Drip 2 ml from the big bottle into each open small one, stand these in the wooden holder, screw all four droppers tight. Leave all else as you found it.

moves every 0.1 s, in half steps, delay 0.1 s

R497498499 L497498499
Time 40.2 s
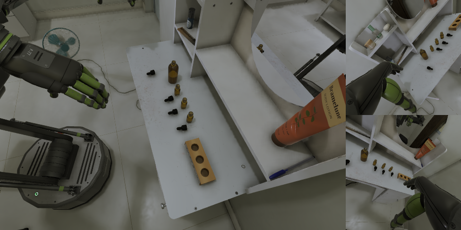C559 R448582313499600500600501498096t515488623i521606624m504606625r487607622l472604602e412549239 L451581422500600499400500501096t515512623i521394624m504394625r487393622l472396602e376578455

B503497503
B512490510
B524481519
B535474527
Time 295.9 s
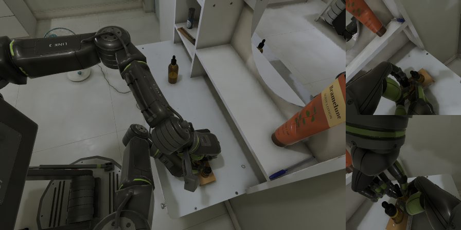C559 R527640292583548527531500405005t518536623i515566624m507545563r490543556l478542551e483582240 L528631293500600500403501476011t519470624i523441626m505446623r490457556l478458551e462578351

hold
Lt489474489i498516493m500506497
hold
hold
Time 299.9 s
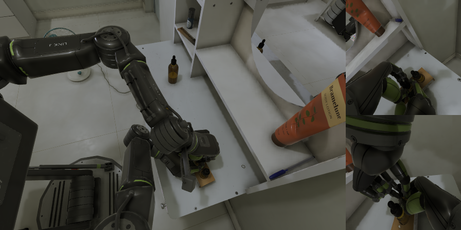C559 R528640292583549528532500405000t518542621i517556622m507545563r490543555l478542551e483581240 L527631292499600500402500478010t512472623i524445624m506449623r490457556l478458551e462578352

hold
hold
Li496513494
hold
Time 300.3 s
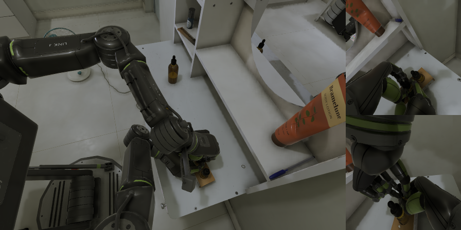C559 R528640292583549528532500405000t518542621i517556622m507545563r490543555l478542551e483581240 L527631292499600500402500478010t512472624i524444624m506449623r490457556l478458551e462578352

hold
Lt514468487i498512495m500505497
Lm500505497
Rt502531482
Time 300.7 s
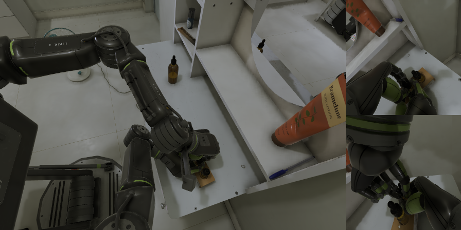C559 R528640292583549528532500405000t519543620i517556622m507545563r490543555l478542551e483581240 L527631293499600500403500478009t515473624i523444624m506453620r490457556l478458551e462578352

Lm500501499
Lt513468487
Lm500499500
hold
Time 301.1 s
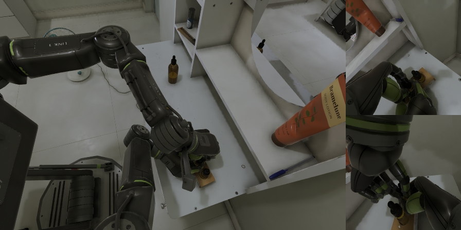C559 R528640292583549528532500405000t519543621i517556623m507545563r490543555l478542551e483581240 L527631293499600500403500478008t515472624i523444624m506455619r490457556l478458551e462578352

hold
hold
Lt512469487
hold
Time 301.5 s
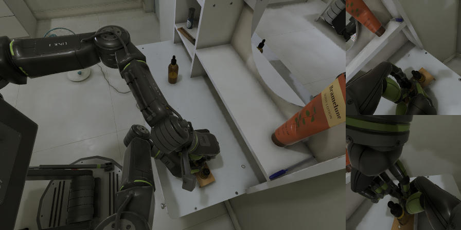C559 R528640292583549528532500405000t519543621i517556623m507545563r490543555l478542551e483581240 L527631293499600500403500478008t515472624i523444624m506454619r490457556l478458551e462578352

hold
Lt512469487
hold
Li498512495
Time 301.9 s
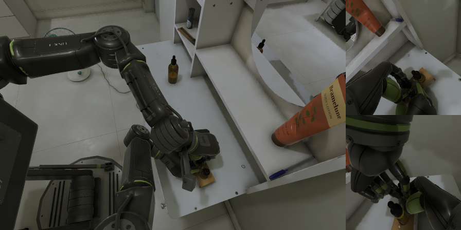C559 R528640292583549528532500405000t519543621i517557623m507545563r490543555l478542551e483581240 L527631293499600500403500478008t515472624i523444625m506454619r490457556l478458551e462578352

hold
hold
hold
hold
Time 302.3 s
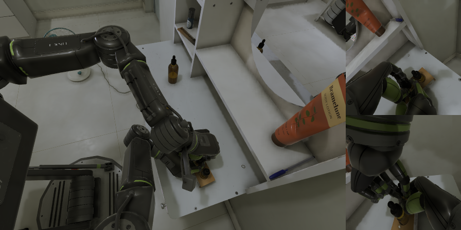C559 R528640292583549528532500405000t519543621i517557623m507545563r490543555l478542551e483581240 L527631293499600500403500478008t515472623i523444625m506454619r490457556l478458551e462578352

Rt503530482i508464477
hold
hold
hold
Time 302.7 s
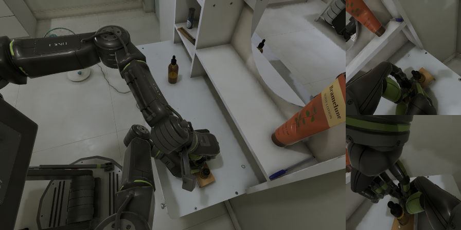C559 R528640292583549528532500405000t519543621i517557623m507545563r490543555l478542551e483581240 L527631292499600500403500478008t515472623i523444625m506454619r490457556l478458551e462578352

Rt502526485i507468481
Rt500512495i502485494 Lt511469487
Rt500499500i500501500
R488498502t500498500i500502500
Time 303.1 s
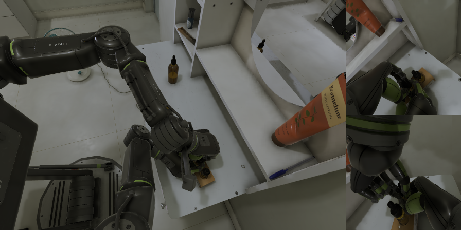C559 R528640291583549528532500405000t519542621i516557623m507545563r490543555l478542551e483581240 L527631292499600500403500478007t515472623i523443625m506454619r490457556l478458551e462578352

R487500500t500496500i500502500 L504498501
Rt498489501i499504500m500499504r500498503l501498502 Lt511472488
Rt496486503i499506501m500500506l500499503 Li497516493
Rt495485503i499506501m500500506r500498507l500498505 Lt510474489
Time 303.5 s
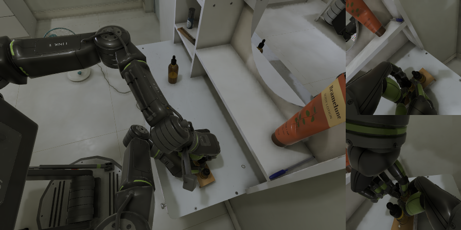C559 R528640291583548528532500405004t520536621i516566624m507544565r490542557l478541552e483581240 L528631293500600500403500477006t516468622i524440626m506454619r490457556l478458551e462578352

Rt494485503i499506501m499500506r500499504l500499504
Rt495488502m499499505l500500503
R495500504t496488501i499505500m500500502r500500502l501500502 Lt508476490i497520492
R495500504i498504500m500500502
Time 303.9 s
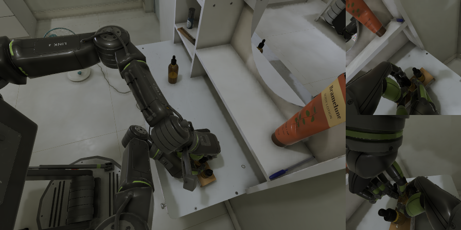C559 R527640291583548528532500405014t516528624i516570625m506544572r490541562l478540557e483581239 L528631293500600501403500477005t516466622i523438626m506454619r490457556l478458551e462578352

R495498504t497491501i499501500r500500504l501499502
R493498504t499504499i500495499r500500502
R493498504t501518495i502482496m500500498r500500499l500500499
R492498503t503530490i504472491m500500497r500500497l501500497
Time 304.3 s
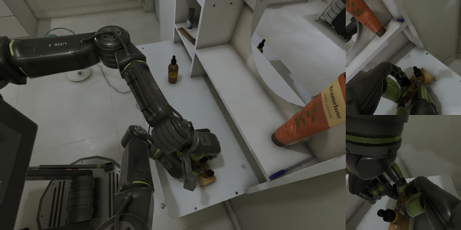C559 R526639291583548528532500405014t515528624i515570625m506544574r490541565l479539559e483581239 L528631293500600500403500477005t516466622i523438626m506454619r490457556l478458551e462578352

R490496501t503526490i505472490m500500497r500500497
R484494497t502518493i504476492m500500497r500500497l501501497 Lt508477491
R477494495t500509497i501484496m500500497r500500497
R466492493t500502500i499492498m500500497r500500497l500500498
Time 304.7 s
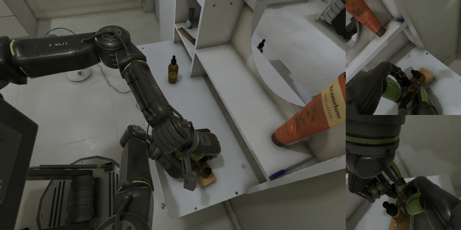C559 R525639291583549528532500405005t516536622i517569625m506544570r490540562l479539556e483581239 L528631293500600500403500477005t516467622i523438626m506454619r490457556l478458551e462578352

R452492489t499500500i500494499m500500497r500500497l500500498 Lt507479492i498516494
R454492488m500500497l500500498e499490504 Lt503492498i499507498
R464494487t499488502i499505501m500500506r500500506l500499505e499478509 Lt499502500i500501500m500499500
R478496491i499505501e499482509 Lt499504500i499499499m500497500
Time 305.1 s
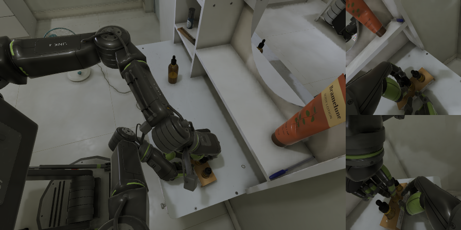C559 R516638288583548528533500405003t515536623i516563624m506544566r490540558l479540553e483578239 L528631293500600500403500477006t517467623i523437626m506454619r490457556l478458551e462578352

Ri499503501e499494504 Lt500505500i499497500m500495501
Rm500500502r500500502 Lt500509501i500493499m501485504r500502504l501502502
Rm500500502l500500501 L499494498m501484504r500501503l500501503
L498476501t499502501i501497499m500486504r500502507l501502505
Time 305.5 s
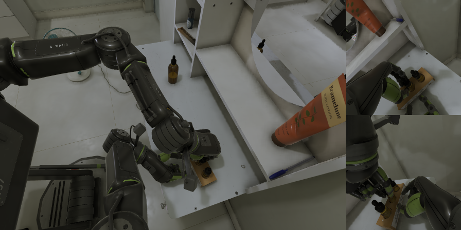C559 R515638288583549528532500405015t515526624i515568625m506543573r491540565l479539559e483577240 L528631293500600500403500477022t516475623i523432626m506443622r490458558l478459552e462578352

L498452501i501500500r500501504l500501504
L497440499m500496502r500500504e498464501
L497446499r500500502l500500502
L497464499r500500502
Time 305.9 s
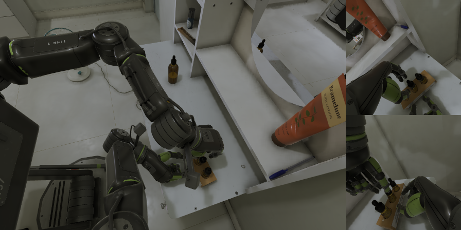C559 R515638288583549528532500405015t515526624i515568625m506543574r491540565l479539560e483578240 L528623293501600500403501477028t515475624i524431625m506433625r490459563l478460557e462574352

Lm500499500r500500502l500500502
Lr500500502
Lr500501501l501500501
hold
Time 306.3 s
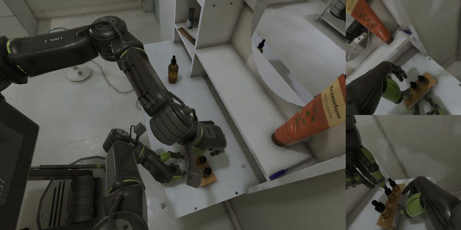C559 R515638288583549528532500405015t515526624i515568625m506543574r491540565l479539560e483578240 L528619293500600500403500477029t515475624i524431625m506431625r490459566l478460559e462571352

hold
Ll500501500
hold
hold
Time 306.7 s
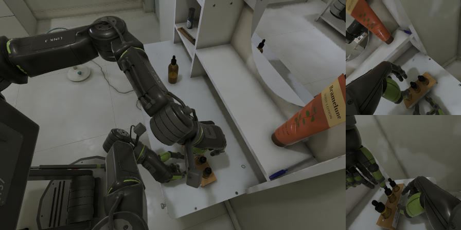C559 R515638288583549528532500405015t515526624i515568625m506543574r491540565l479539560e483578240 L528619293500600500403500477029t515475624i524431625m506431625r490460566l479461559e462571352

hold
hold
hold
hold
